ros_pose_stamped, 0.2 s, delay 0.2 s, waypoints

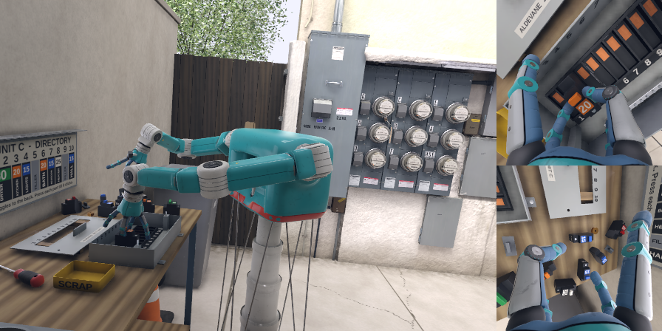R 500 -395 195, 43 -12 -89, 12 -97 19, 55, tips 0 -34 123, 90 0 114, 0 34 123, -92 0 112. L 541 -65 75, 10 -21 -97, -52 -84 13, 19, tips 0 15 122, 76 0 122, 0 -18 123, -76 0 122. Base. Camera 693 1050 521, -47 -87 -17, -88 46 9
right_pose: {position: {x: 0.4997, y: -0.3948, z: 0.1954}, orientation: {x: 0.970, y: 0.081, z: 0.216, w: 0.078}}
right_gripper: {position: 0.0547}
right_thumb: {thumb_x: 0.0000, thumb_y: -0.0342, thumb_z: 0.1234}
right_index: {index_x: 0.0900, index_y: 0.0000, index_z: 0.1139}
right_middle: {middle_x: 0.0000, middle_y: 0.0338, middle_z: 0.1229}
right_ring: {ring_x: -0.0920, ring_y: 0.0000, ring_z: 0.1122}
left_pose: {position: {x: 0.5406, y: -0.0654, z: 0.0754}, orientation: {x: 0.957, y: -0.264, z: 0.077, w: 0.089}}
left_gripper: {position: 0.0193}
left_thumb: {thumb_x: 0.0000, thumb_y: 0.0150, thumb_z: 0.1219}
left_index: {index_x: 0.0756, index_y: 0.0000, index_z: 0.1220}
left_middle: {middle_x: 0.0000, middle_y: -0.0177, middle_z: 0.1226}
left_ring: {ring_x: -0.0756, ring_y: 0.0000, ring_z: 0.1220}
base: {forward: 0.0000, left: 0.0000, turn_left: 0.000}

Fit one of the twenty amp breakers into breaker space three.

right_pose: {position: {x: 0.5001, y: -0.3948, z: 0.1948}, orientation: {x: 0.969, y: 0.083, z: 0.217, w: 0.081}}
right_index: {index_x: 0.0939, index_y: 0.0000, index_z: 0.1103}
right_middle: {middle_x: 0.0000, middle_y: 0.0341, middle_z: 0.1229}
right_ring: {ring_x: -0.0954, ring_y: 0.0000, ring_z: 0.1090}
left_pose: {position: {x: 0.5411, y: -0.0662, z: 0.0751}, orientation: {x: 0.957, y: -0.264, z: 0.076, w: 0.089}}
left_gripper: {position: 0.0251}
left_thumb: {thumb_x: 0.0000, thumb_y: 0.0171, thumb_z: 0.1214}
left_index: {index_x: 0.0755, index_y: 0.0000, index_z: 0.1221}
left_middle: {middle_x: 0.0000, middle_y: -0.0203, middle_z: 0.1220}
left_ring: {ring_x: -0.0755, ring_y: 0.0000, ring_z: 0.1221}
